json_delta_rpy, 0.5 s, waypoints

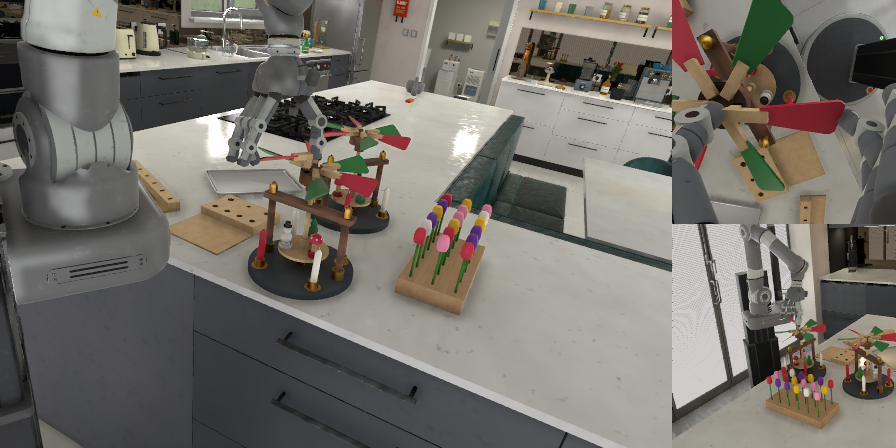R 426 72 288, 0 -20 -98, -100 -1 0, 113, tips 0 -71 176, 30 101 174, 0 65 178, -30 96 176. Base. Camera -23 -698 569, 56 71 -43, 82 -56 14

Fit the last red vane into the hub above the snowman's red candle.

{"arm": {"position": {"x": 1.0, "y": 0.2, "z": -6.6}, "rotation": {"roll": 0.0, "pitch": 0.5, "yaw": 0.4}, "grip": 0.64, "thumb": {"thumb_x": 0.0, "thumb_y": 18.1, "thumb_z": 1.3}, "index": {"index_x": 0.0, "index_y": -0.4, "index_z": 0.2}, "middle": {"middle_x": 0.0, "middle_y": -26.6, "middle_z": -0.9}, "ring": {"ring_x": 0.0, "ring_y": -0.1, "ring_z": 0.0}}, "base": {"forward": 0.0, "left": 0.0, "turn_left": 0.1}}
